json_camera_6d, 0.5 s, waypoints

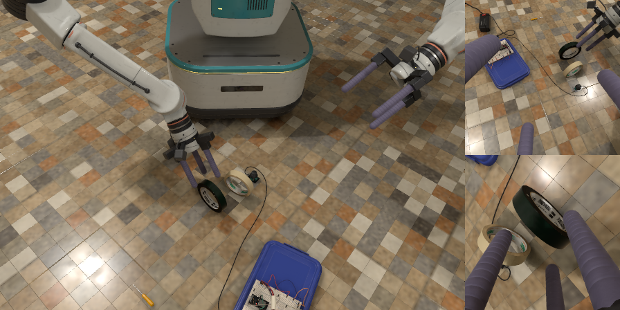R -79 60 1001, 37 85 38, -71 52 -48, 65. L 303 -105 795, -76 63 17, -57 -77 30, 116. Camera 915, 4 -64 -77
{"right": {"position": [-0.079, 0.060, 1.001], "rotation": [0.604, 0.094, -0.792, -0.706, 0.524, -0.476], "gripper": 0.065}, "left": {"position": [0.303, -0.105, 0.795], "rotation": [-0.320, -0.134, -0.938, -0.567, -0.767, 0.302], "gripper": 0.116}}

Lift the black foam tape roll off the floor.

{"right": {"position": [-0.067, 0.092, 1.013], "rotation": [0.604, 0.086, -0.792, -0.700, 0.533, -0.476], "gripper": 0.027}, "left": {"position": [0.303, -0.105, 0.795], "rotation": [-0.320, -0.135, -0.938, -0.567, -0.766, 0.303], "gripper": 0.116}}
